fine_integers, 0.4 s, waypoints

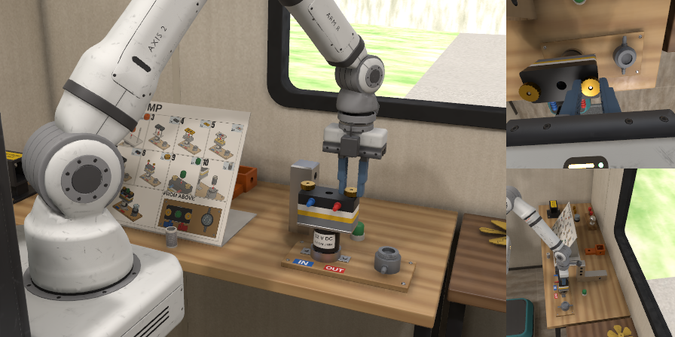R 511 -270 167, 0 0 -100, 2 -100 0, 24. Base. Camera -508 -542 566, 85 40 -33, 43 -90 1
51107,-27045,16672,-31412,-342,-21,2426,0,0,0

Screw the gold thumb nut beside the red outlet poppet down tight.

51053,-27034,16644,-31145,4554,97,3926,-19,0,0
